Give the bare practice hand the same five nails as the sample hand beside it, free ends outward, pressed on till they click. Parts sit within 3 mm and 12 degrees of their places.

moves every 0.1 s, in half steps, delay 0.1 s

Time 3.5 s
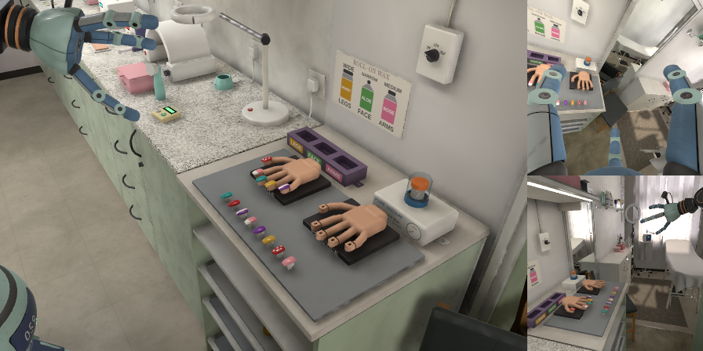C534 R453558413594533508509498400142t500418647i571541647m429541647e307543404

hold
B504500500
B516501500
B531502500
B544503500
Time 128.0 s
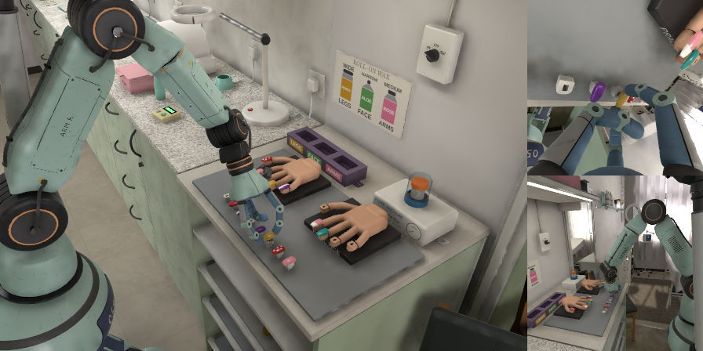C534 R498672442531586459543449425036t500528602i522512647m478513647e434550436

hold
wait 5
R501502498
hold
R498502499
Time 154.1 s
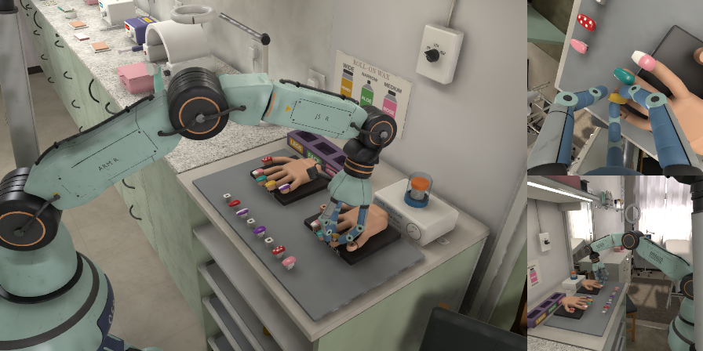C534 R537665432476595481581531550020t500479647i515506647m485507647e469583428

hold
hold
hold
hold
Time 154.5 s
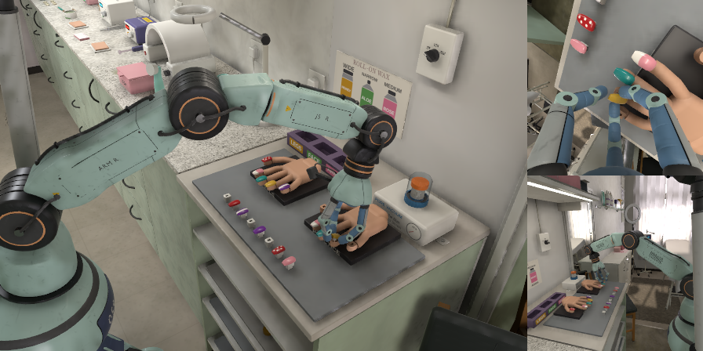C534 R537665432476595481581531550020t500479647i515506647m485507648e469583428

Ri501501500m499501500
hold
hold
Ri501501500m499501500
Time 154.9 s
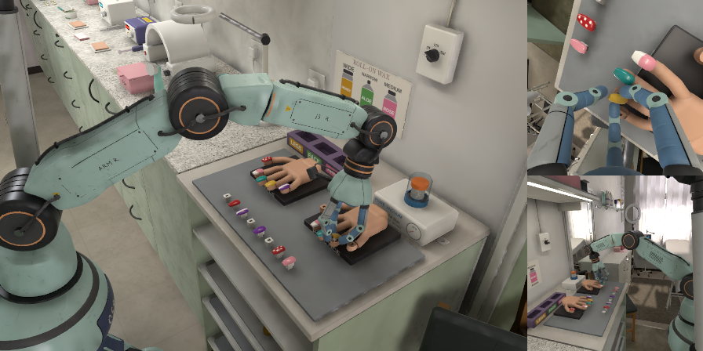C534 R537665432476595481581531550022t500479647i516507647m484508648e469583428

Rm499500500
hold
Ri501501500m499501500
Ri500502500
Ri500502500
Rm499501500
Ri501501500
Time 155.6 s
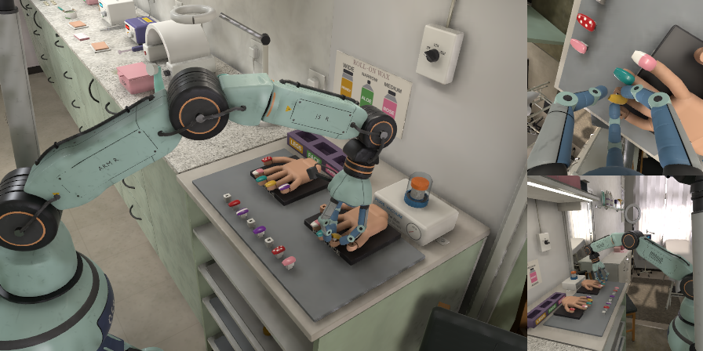C534 R537665432476595481581531550025t500479647i517509647m482509648e469583428

Rm499501500
hold
Ri501501500m499501500
hold
hold
Ri501501500m499501500
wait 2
Ri501500500m499501500
hold
Ri501500500
hold
Rm499500500
hold
Rt500499500i499500500m501499499
R502498501
R502494501
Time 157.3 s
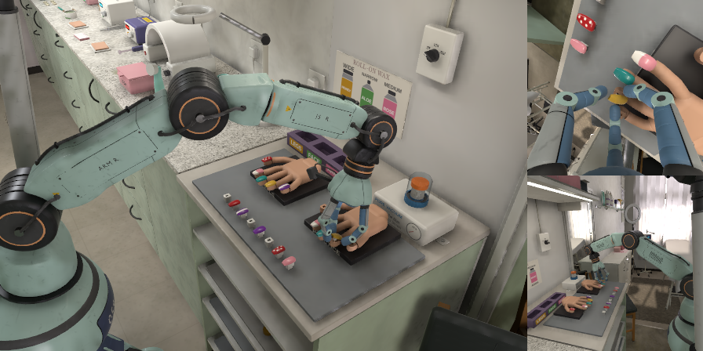C534 R537665432476595481581531550029t500478647i519511647m480511647e469583428

R500492500503498495500
R498488499508498489500
R495486497514500482500
R494486495516500479500
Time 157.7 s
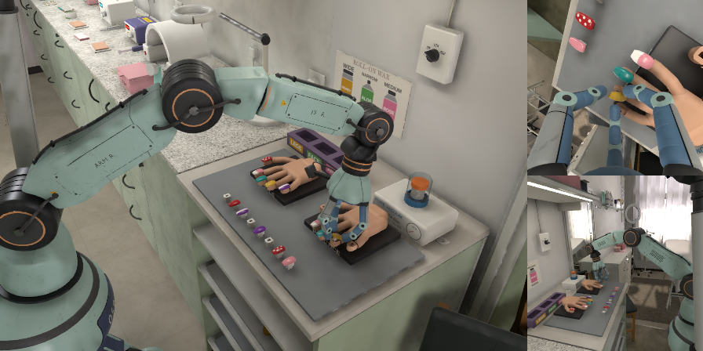C534 R537663432482597485582524552029t500478647i519511647m480511647e467579427

R494488495519500476500
R493492496520498474500
R494494495519498476500
R496496495517498480500
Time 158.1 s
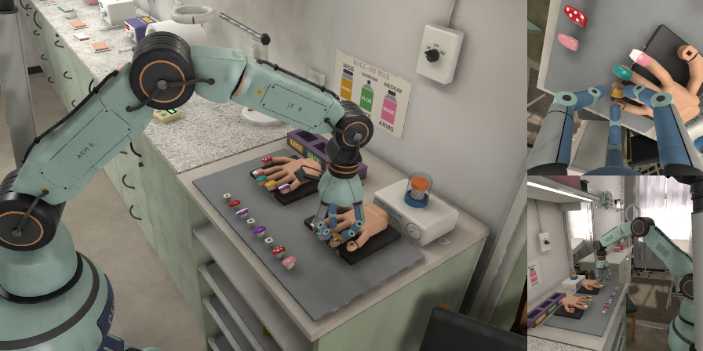C534 R536661431500600498584501554029t500478647i519511647m480511647e458566423

R498498499511500488500
hold
hold
R500500500
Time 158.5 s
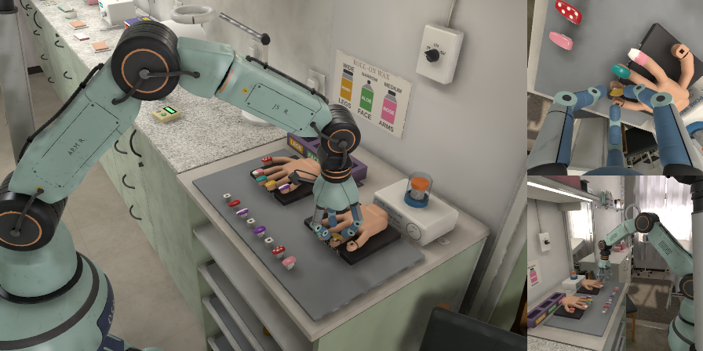C534 R536660431507600505584491554029t500478647i519511647m480511647e453561420

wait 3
Rt500506500i495497500m505497500
hold
Rt500506500i495497500m505497500
Rt500506500i495497500m505497500
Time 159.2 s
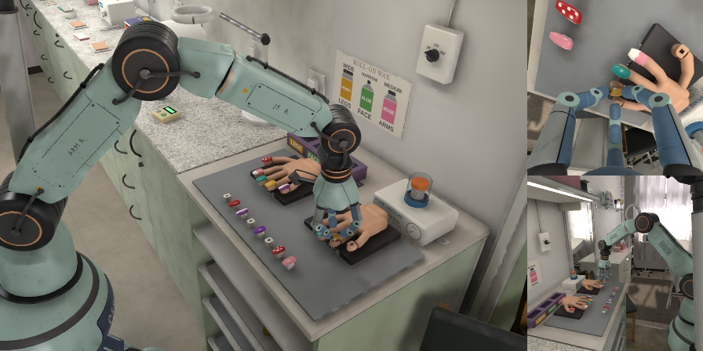C534 R536660431507600505584491554021t500482647i516509647m483509647e453561420

Rt500506500i495497500m505497500
Rt500506500i495497500m505497500
Rt500506499i494497499m506497499
Rt500506499i494497499m506497499
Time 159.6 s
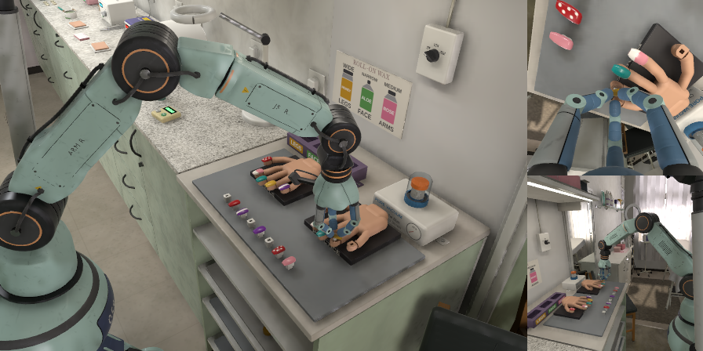C534 R536660431507600505584491554008t500489647i510506647m489506647e453561420

Rt500505500i495497500m505497500
Rt500502500i498498500m503498500
R500502500t500504498i494496497m506497497
R500506500t500505497i493495496m507496496
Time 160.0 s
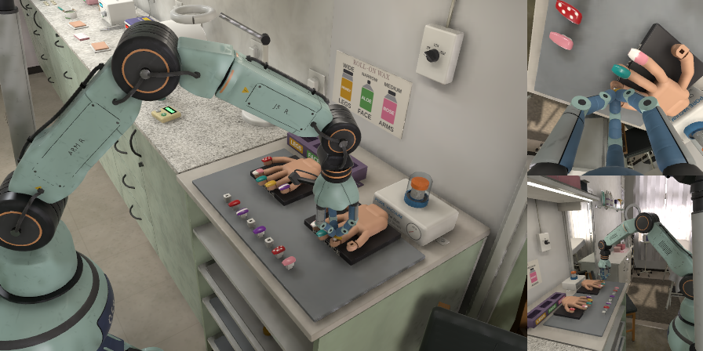C534 R536660431507600505584491554000t500493648i507505648m493504648e453561420

R500508500
R500508500t500505498
R500510500
R500514500t500507497i491495495m509495495
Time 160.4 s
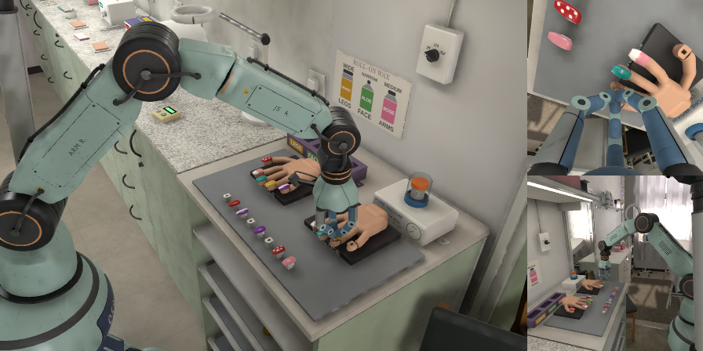C534 R536662431507600505584491554000t500493647i506504648m493504647e453561420

R502516501t500512494i485491491m514492491
R504518502t500513493i485491490m515491490
R504520502i484491489m516491490
R504524502t500515492i483491488m516492489
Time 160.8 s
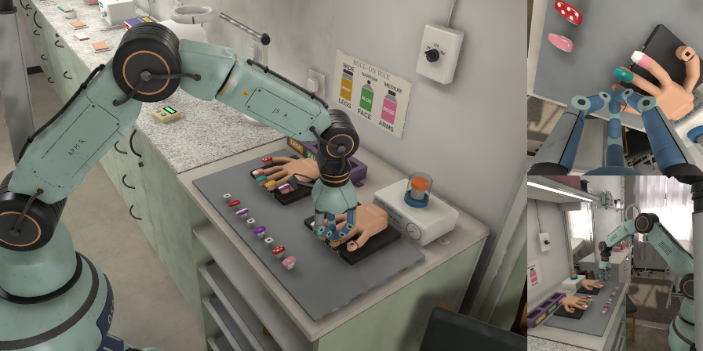C534 R535663431507600505584492554000t500492647i506503647m494502647e454561420

R502526501t500516491i482491488m517491489
R502530501
R504522500
hold
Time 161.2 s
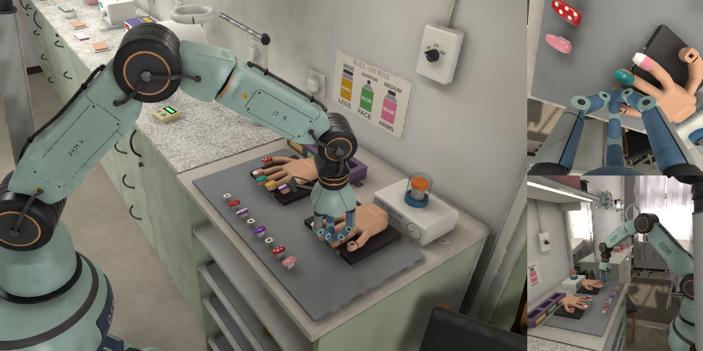C534 R535664431508600505584491554000t500492648i506502647m495502646e454561420

hold
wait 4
R495500506500500500500t500514492i485493490m514493491
R481482515501500498500t500503496i495499495m504499496
R450480530503500495500t500490499i508505499m492506499
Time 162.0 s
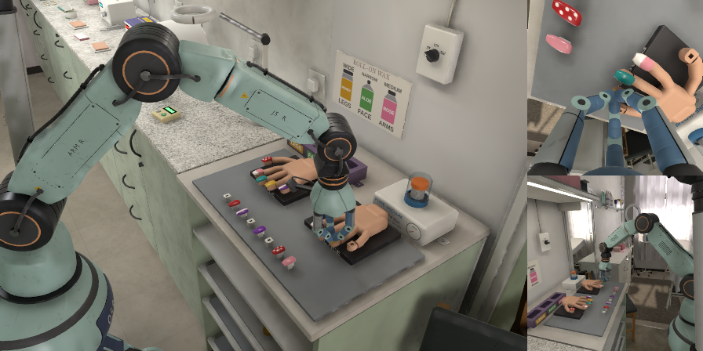C534 R534664431508600505584491554000t500493647i505503647m494502646e453561420

R418488545505502491500t500486500i513508500m488508500
R405496552506502489500
R406498555507500490500
R409500554507500490500
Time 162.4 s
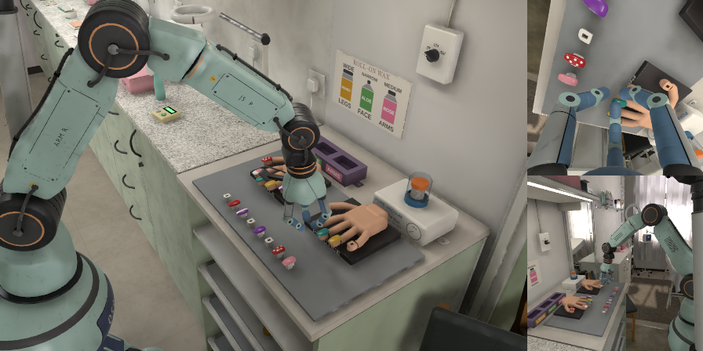C534 R519662440514599508583484553021t500481646i516509646m485509646e440550422

R407500553507500490500
R407500553507500490500m499500500
R407502553507500490500
R410506552508500493500
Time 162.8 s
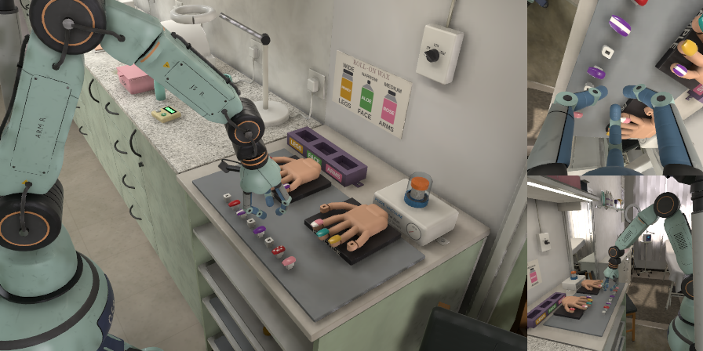C534 R499661452522597513582474552027t500479647i519511646m482511646e424542423

R417514547508500493500
R443528531
R474538516
R494526508
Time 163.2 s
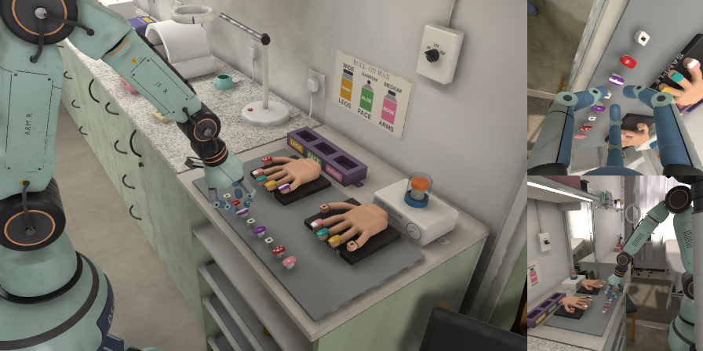C534 R482665461528594517580467550027t500479647i519511647m482511646e416539422

hold
R498500499
hold
hold
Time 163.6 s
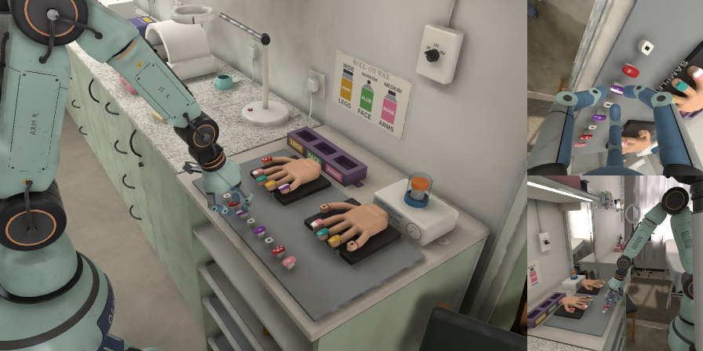C534 R481668462527595517580468550027t500479647i519511647m482511646e418540424

hold
hold
R504518502
R507534504
R509530505
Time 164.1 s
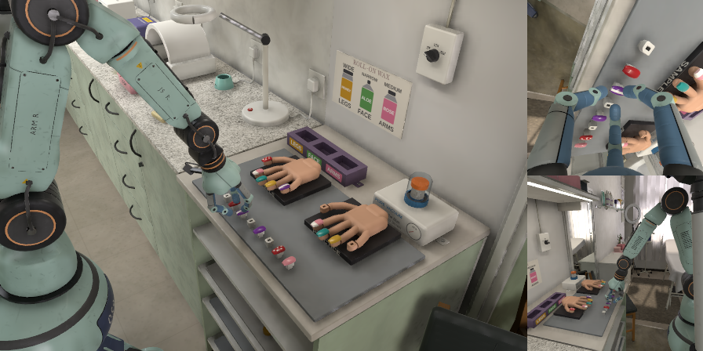C534 R481669462527595517580468550027t500479647i519511647m482511646e419540424

R507518504
R503510504
hold
R500500500
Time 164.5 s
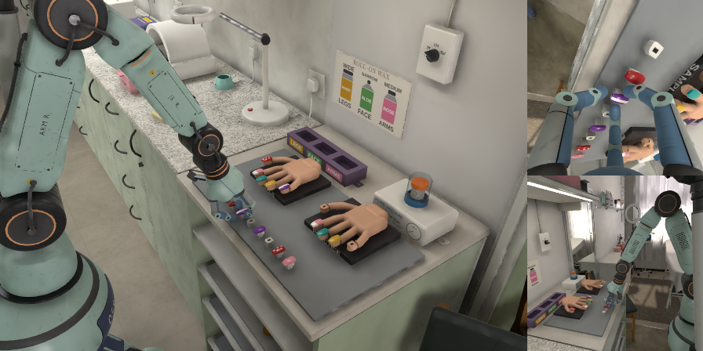C534 R482674463527595517580468550027t500479647i519511647m482511646e424542427

hold
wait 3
Ri495497501m505497501
hold
Ri495497500m505497500
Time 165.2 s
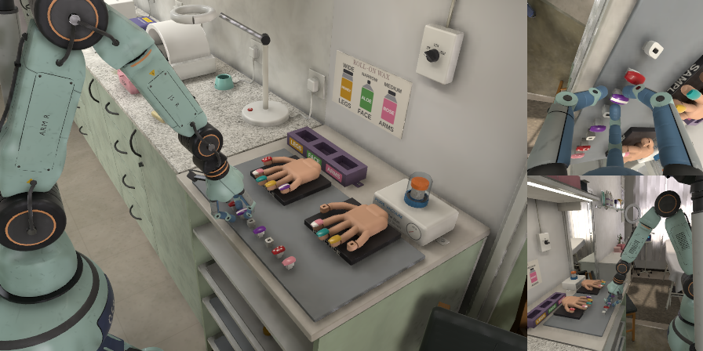C534 R482674463527595517580468550024t500479647i517510647m483510647e424542427

Ri496497499m504498499
Ri493496498m506497498
Ri492496498m508496498
Ri491496497
Ri489496496m509497497
Ri489497495m511497495
Ri488497495
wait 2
R500500500
R502496501
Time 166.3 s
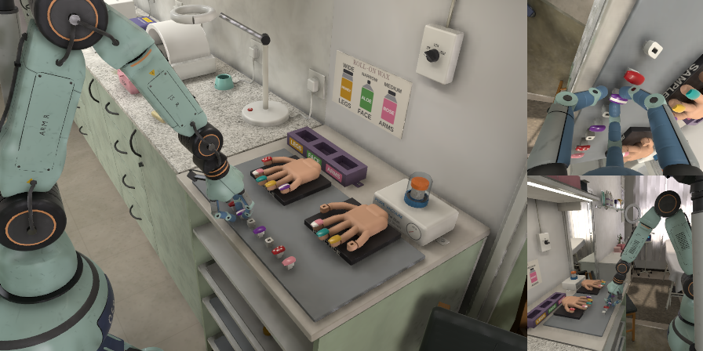C534 R482674463527595517580468550019t500479647i514507648m486507648e424542427

R502484501
R503468499
R510446494
R523432487
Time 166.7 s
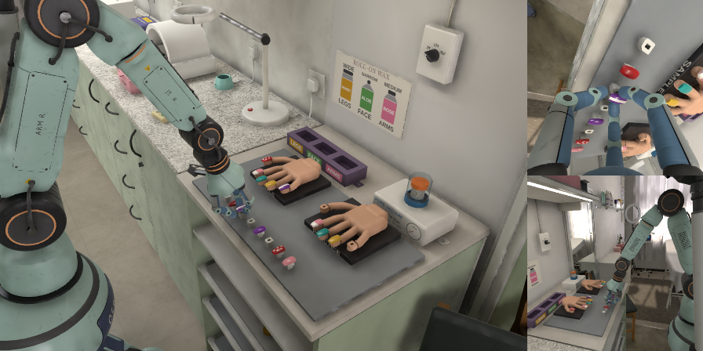C534 R483669463527595517580468550019t500479647i514506648m486506648e421541425

R547438475495500506500
R570454462490500515500
R586476457487500520500
R590492453487500520500
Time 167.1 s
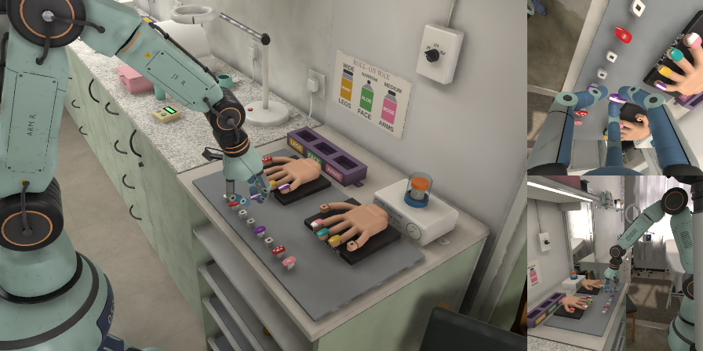C534 R494657457520597513582476552018t500479647i514506648m486506648e419540422

R590500453485500519500
R590502453485500519500
R590502453485500519500
R591500451485500519500
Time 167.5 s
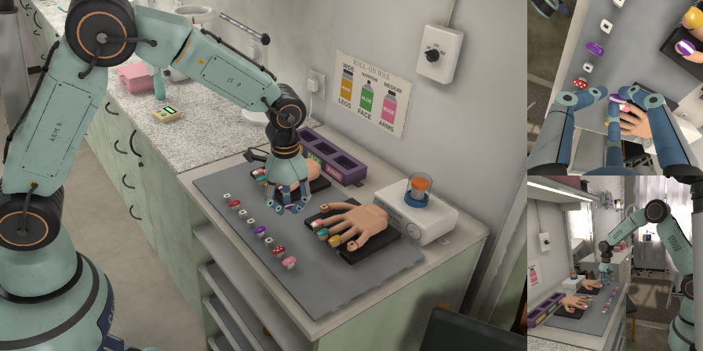C534 R514657446504600503584495553018t500479647i514506648m486506648e436548425

R590500453485500519500
R590500453488500519500
R589500454488500519500
R586500457486500518500
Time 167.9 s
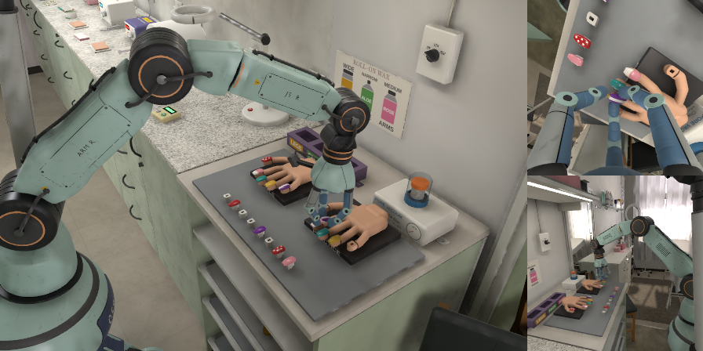C534 R533657436488599494583513553018t500479647i514506648m486506648e456565425

R567504467489500512500
R542506479495500506500
R519504490
R506502497
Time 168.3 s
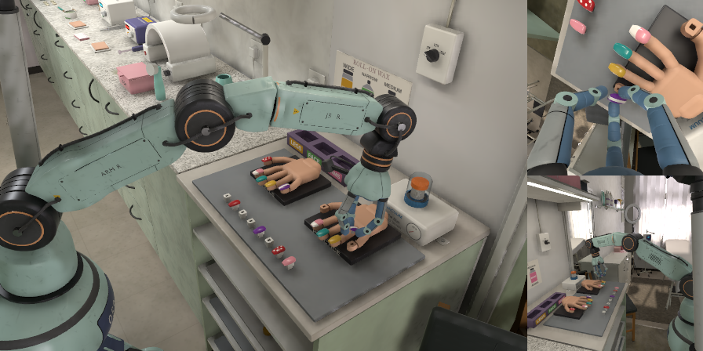C534 R545658429480597488582524553018t500479647i514506648m486506648e472587424

hold
hold
hold
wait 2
R500512500498498499500i499500499m501501499
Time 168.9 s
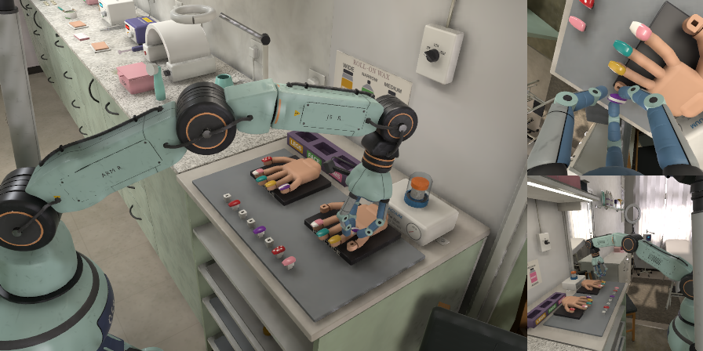C534 R546658429480597488582523553018t500479647i514506648m486506648e473589424

R500526500
R500524500498498499500
R500518500m503500499
R500510500i498500500
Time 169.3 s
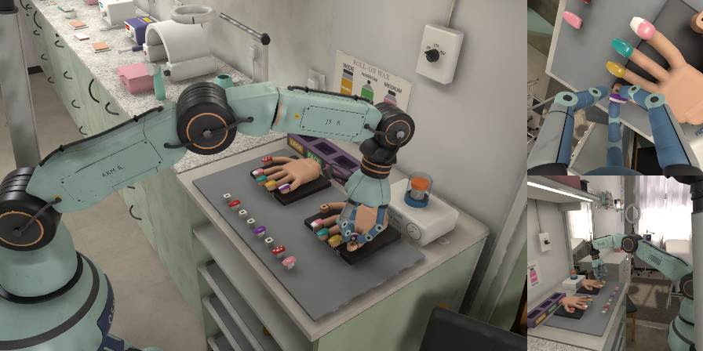C534 R546662429481597486581524553020t500479647i515507648m485507647e473589425

R500508500m502499500
R500506500
R500504500
R500502500
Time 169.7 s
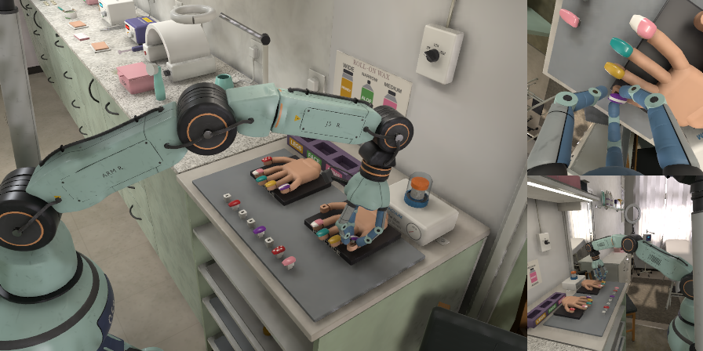C534 R546664429481597486581523553020t500479647i515507648m485506648e473589425

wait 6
R500502500
R501502498
R501502498
R500504500
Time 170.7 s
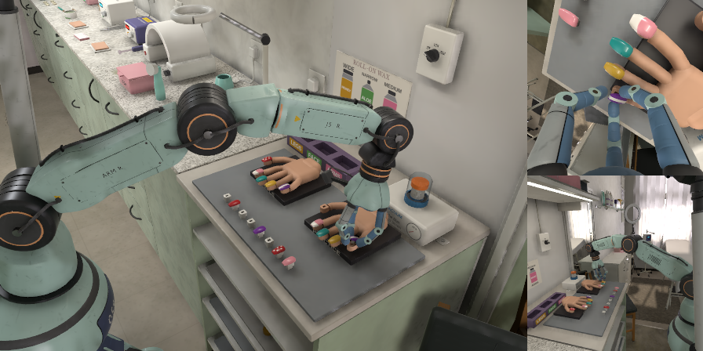C534 R546664429481597486581523553020t500479647i515507648m485506648e473589425

hold
R500504500
hold
hold
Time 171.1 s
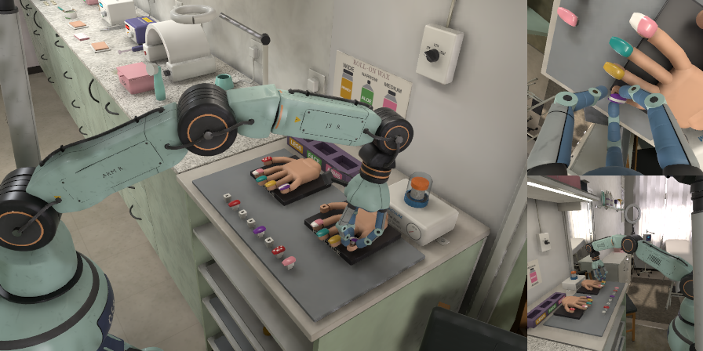C534 R546665429481597486581523553020t500479647i515507648m485506648e473590425

hold
R497502501
hold
hold
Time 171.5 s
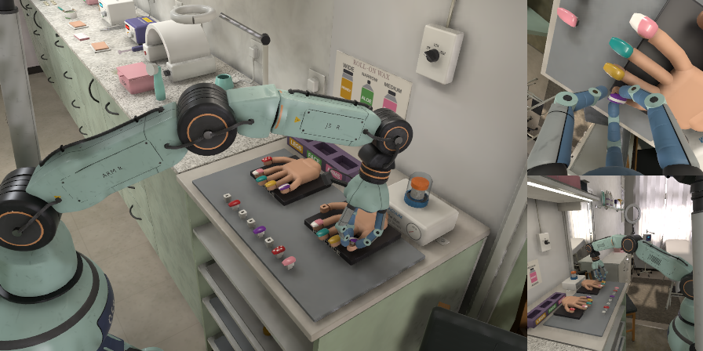C534 R546665429481597486581523553020t500479647i515507648m485506648e473589425

R503500499
hold
hold
hold
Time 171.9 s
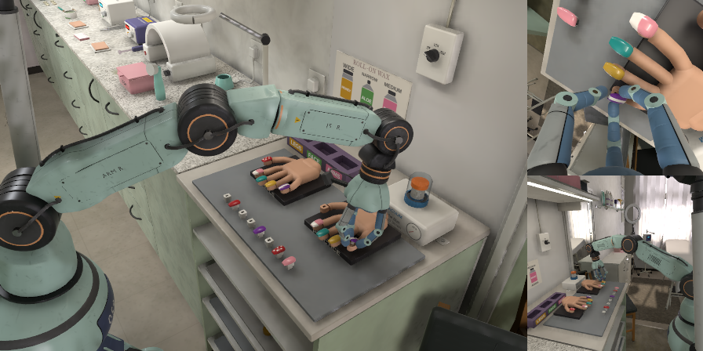C534 R546665429481597486581523553020t500479647i515507648m485506648e473590425

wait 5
Ri502501500m498501500
hold
hold
Ri501501500m498501500
Ri501502500m499502500
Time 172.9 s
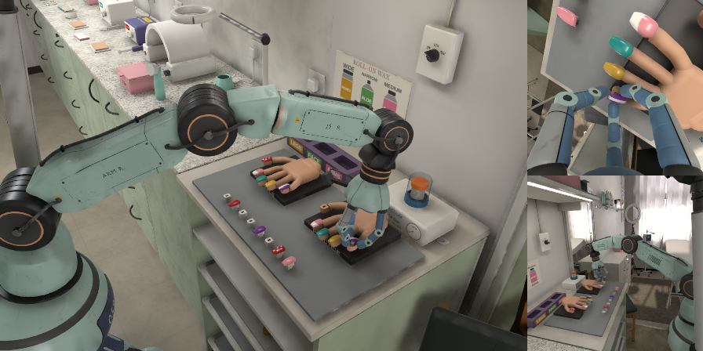C534 R546665429481597486581523553023t500479647i517508648m483507648e473590425

Rm499502500
Ri501502500m499503500
Ri501502500
Rm499502500
Ri501501500
Ri502501500
hold
Rt500499500i500500498m499501499
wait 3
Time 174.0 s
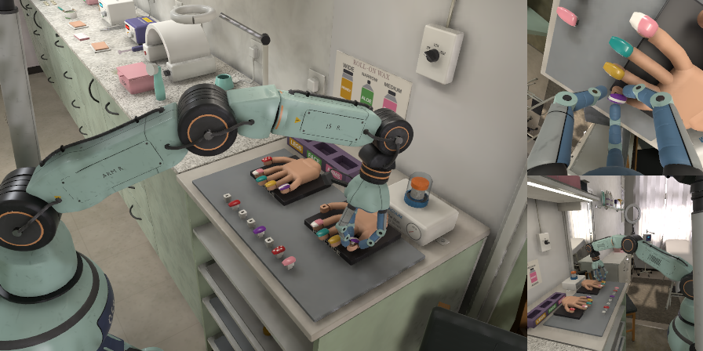C534 R546665429481597486581523553028t500478647i519510646m481511647e473590425

hold
R500498500
R500494500501500498500
R500488500505500494500
R498486499509500487500
R495484497516500479500
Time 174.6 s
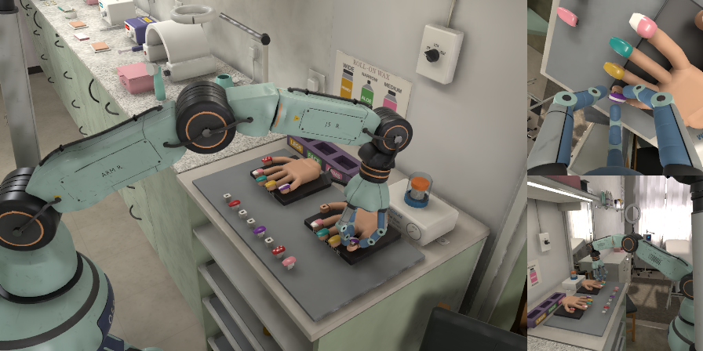C534 R546664429483598488582521554028t500478647i519511646m481511647e472587424

R493482496518500474500
R492486494518500474500
R492492494517500477500
R496496498510500485500
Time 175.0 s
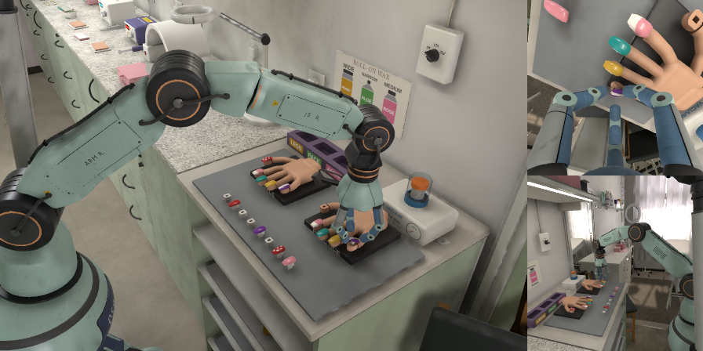C534 R545661428501600500584499555028t500478647i519511646m481511647e462571420

hold
R500502500
hold
hold
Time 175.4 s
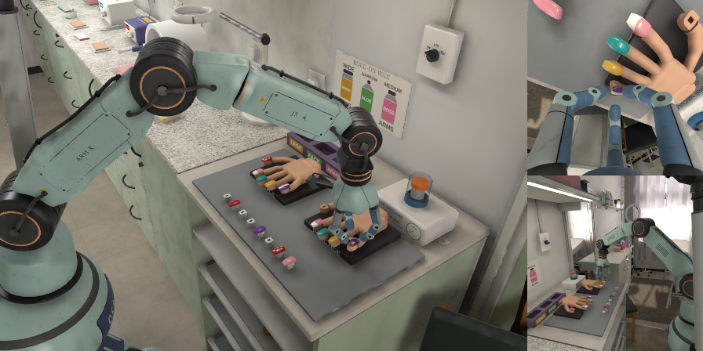C534 R545660428507600504583491555028t500478647i519511646m481511647e459567419

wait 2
Rt500505500i496498500m505497500
hold
Rt500505500i496498500m505497500
Rt500505500i496498500m505497499
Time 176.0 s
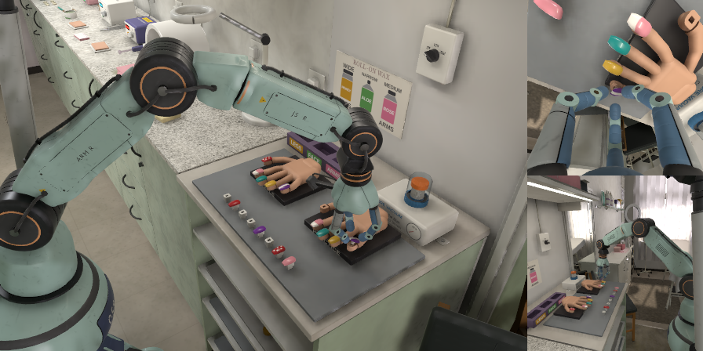C534 R545660428507600504583491555022t500481647i516509646m483510647e459567419

Rt500505500i496498500m505497499
Rt500505500i496498500m505497500
R501500498t500505500i496498500m504498500
Rt500505500i496498500m504498500
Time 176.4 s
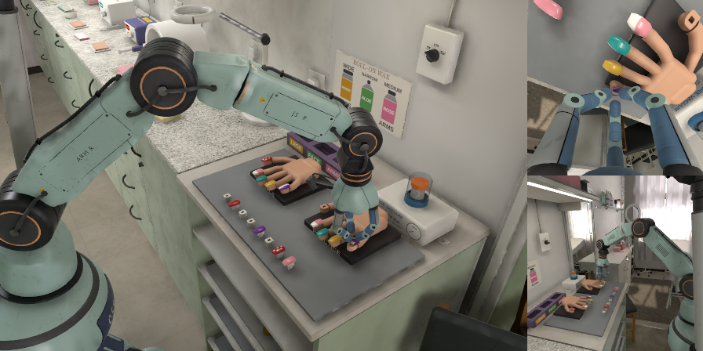C534 R545660428507600504583491555011t500487647i512507647m489506646e459567419

Rt500505500i496497500m505497500
Rt500505500i496497500
R500502500t500504500i496497500m504497500
R500506500t500502499i498499499m502498499
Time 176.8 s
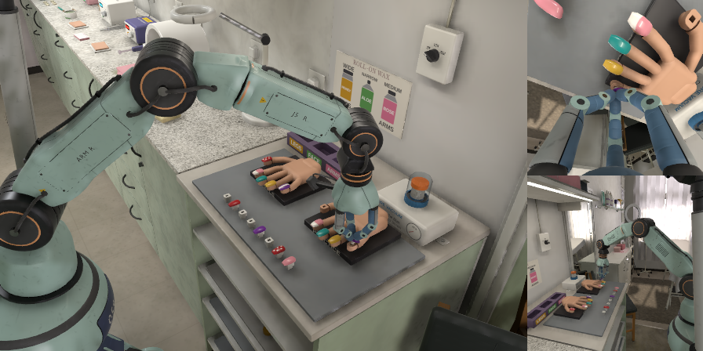C534 R545660428507600504583491555001t500492647i508505647m493504647e459567419

R500508500t500506497i494497497m507496496
R500508500
R500510500t500510495i489493493m512493492
R499514502t500514492i483490489m517489488
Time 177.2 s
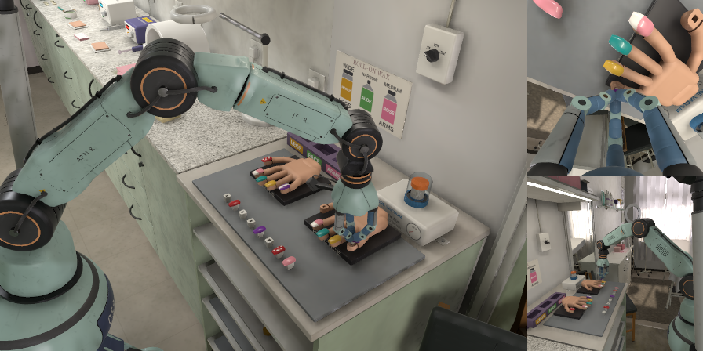C534 R545661428507600504583491555000t500493647i507504647m494504647e459567419

R499518502t500513493i484491490m516490489
R502520501t500509496i490494494m510493494
R504522502t500507497i492496496m508495496
R504524502t500509496m509495495
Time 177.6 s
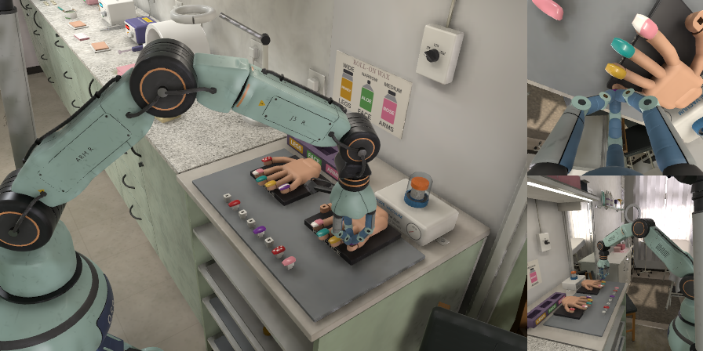C534 R544663427507600504583492555000t500493647i506503646m495503647e460567419

R504526502t500510495i491496495m510495495
R503524504t500511494i489495494m511495494
Rt500512493i488495493m512494493
R504524502t500513493i487494492m513494492
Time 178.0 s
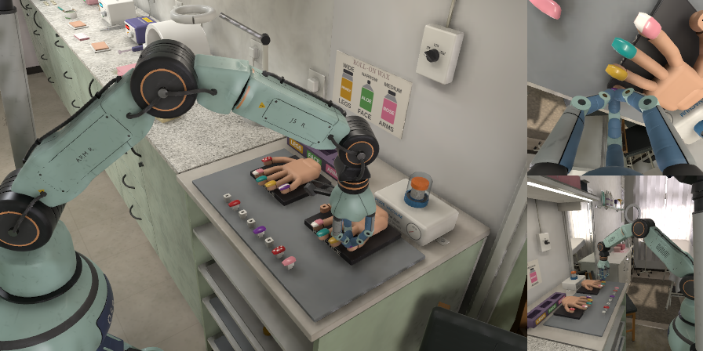C534 R544664427508600504583491555000t500492648i507502646m494502646e460568419

Rt500514493i486494492m514493492
Rt500515492i485493491m515493491
Rt500516492i484493490m516492490
Rt500517491i483492489m517492489
Rm518491489
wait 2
R498502504t500514492i485493491m515493490
R487484502502500501500t500504496i496499496m504499496
R453478503505500494500t500490499i508506500m491505499
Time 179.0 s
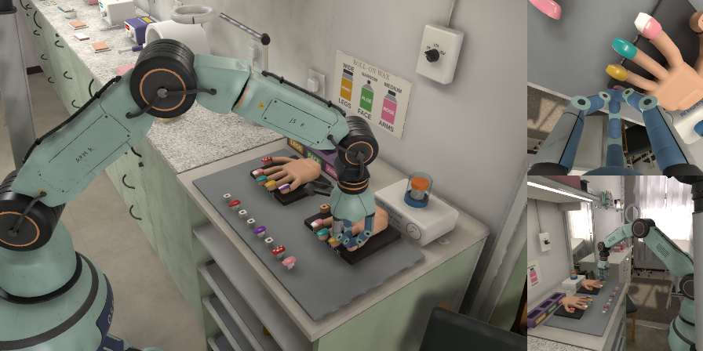C534 R544664427508600504583491554000t500493647i506503646m495503646e459567419

R419482500508500489500t500486500i512508500m487507500
R403492499509502487500
R402498501509502487500i507504501
R404502502508500489500m497502501
